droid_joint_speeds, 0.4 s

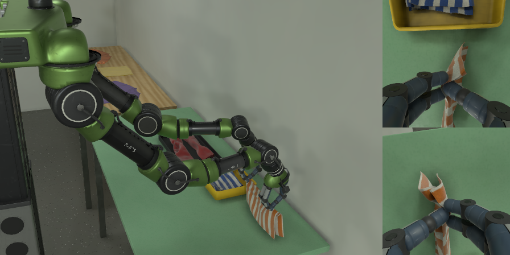R joints -7 37 58 -5 -59 -171, 737 -143 138, -6 0 -100, -100 0 6, 0, tips 0 -6 142, 12 6 144, -12 7 144. L joints -15 43 48 -8 -55 -167, 743 53 137, -7 0 -100, 100 -7 -7, 0, tips 0 5 142, 12 -6 144, -12 -6 145. Torso joints 757. Base. Camera 36 -1184 1014, 31 85 -43, 94 -33 3

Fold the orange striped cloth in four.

[-0.01, -0.11, 0.30, 0.01, -0.19, -0.01, 1.00, 0.000, 0.000, 0.000, 0.000, 0.000, 0.000, 0.000, 0.000, 0.000, -0.02, -0.15, 0.38, 0.00, -0.23, -0.01, 1.00, 0.000, 0.000, 0.000, 0.000, 0.000, 0.000, 0.000, 0.000, 0.000, 0.000, 0.000, 0.000, 0.000]
